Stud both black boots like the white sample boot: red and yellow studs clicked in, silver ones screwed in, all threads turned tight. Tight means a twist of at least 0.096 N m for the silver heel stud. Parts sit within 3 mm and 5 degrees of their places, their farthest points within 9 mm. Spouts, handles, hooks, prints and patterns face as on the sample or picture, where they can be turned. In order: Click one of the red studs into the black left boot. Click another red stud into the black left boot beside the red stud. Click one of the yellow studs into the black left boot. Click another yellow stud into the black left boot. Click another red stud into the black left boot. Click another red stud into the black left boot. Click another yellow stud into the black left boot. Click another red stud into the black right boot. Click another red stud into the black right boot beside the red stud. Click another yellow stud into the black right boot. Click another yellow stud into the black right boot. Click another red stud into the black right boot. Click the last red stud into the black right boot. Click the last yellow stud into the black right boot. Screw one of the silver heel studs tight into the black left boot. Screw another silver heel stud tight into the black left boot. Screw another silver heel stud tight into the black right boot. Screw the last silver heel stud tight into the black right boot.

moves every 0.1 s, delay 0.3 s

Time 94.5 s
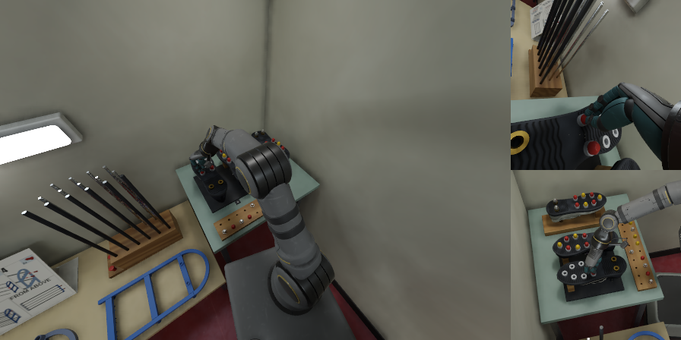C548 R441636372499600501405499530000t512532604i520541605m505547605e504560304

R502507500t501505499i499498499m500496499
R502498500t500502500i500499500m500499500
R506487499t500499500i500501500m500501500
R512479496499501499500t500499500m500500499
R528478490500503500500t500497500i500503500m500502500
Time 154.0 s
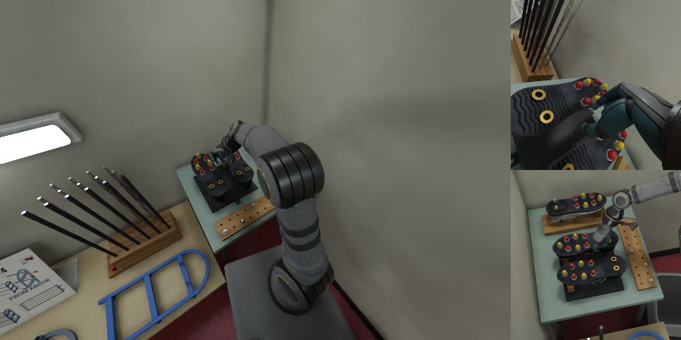C548 R469629369500600501413499549014t513521604i513559605m505537562e517551291

R548526465499497499500t500506499i500493499m500500499
R543535469t500498501i500502501m500501500
R536544475
R526553482m500500501
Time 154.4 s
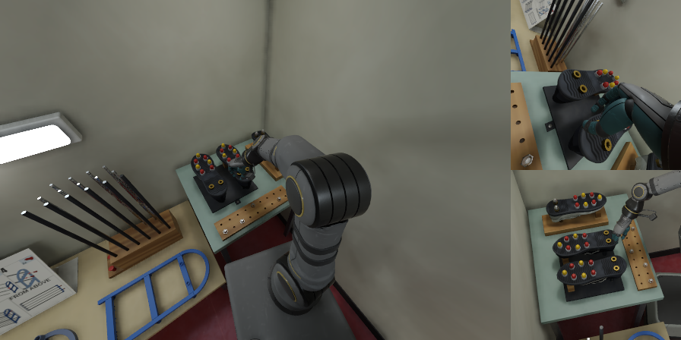C548 R486636356499600500411499545010t513523604i513556605m505536562e525547282

R517557489t500498500
R509552495
R504542498
R501525500
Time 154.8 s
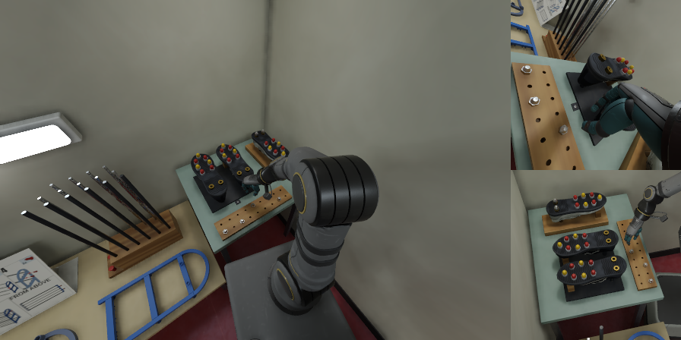C548 R497652349500600500410500545013t513521605i513557606m505537562e524548287

hold
hold
hold
hold
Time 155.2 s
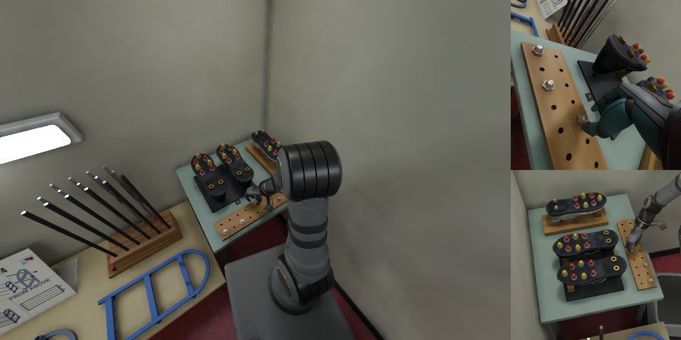C548 R498664348500600500411500545014t513521604i513558606m505536563e521552296

hold
hold
R499499501
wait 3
R501507501
R501514501
